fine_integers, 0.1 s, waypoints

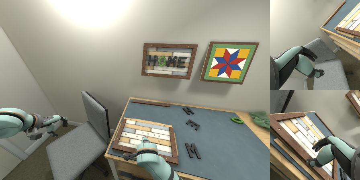R 382 -48 73, 0 0 -100, 98 -19 0, 35, tips 13 15 104, 17 62 105, 4 63 105. L 412 370 208, 0 0 -100, -98 18 0, 41, tips 13 -12 105, 18 -66 105, 3 -66 106. Base. Head 0 27. Camera 134 2 622, 84 0 -54, 0 -100 0
38236,-4810,7317,-24161,-20033,-11,3479,1295,1547,10443,1748,6246,10532,370,6325,10488,41208,37036,20773,-20141,24044,29,4146,1271,-1238,10456,1797,-6646,10548,321,-6642,10568,0,0,0,-15,4746

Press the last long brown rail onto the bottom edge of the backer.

38298,-4849,7245,-24195,-20041,10,3386,1286,1519,10414,1753,6214,10542,363,6312,10485,41209,36952,20789,-20135,24039,40,4253,1299,-1221,10453,1794,-6663,10549,324,-6646,10564,3,-4,-2,-5,4759
